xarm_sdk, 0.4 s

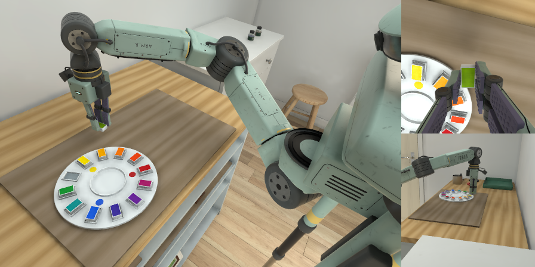R 750 141 91, 1 0 -100, 21 -98 0, 19. Base. Camera 274 431 543, 34 -66 -67, -82 -55 12
arm.set_servo_cartesian([750.5, 141.3, 91.0, 179.9, -0.3, 12.4])
arm.set_gripper_position(137)
base.move(0.0, 0.0, 0.0)

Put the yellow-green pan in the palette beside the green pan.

arm.set_servo_cartesian([713.6, 248.7, 77.8, 180.1, -0.3, 26.1])
arm.set_gripper_position(90)
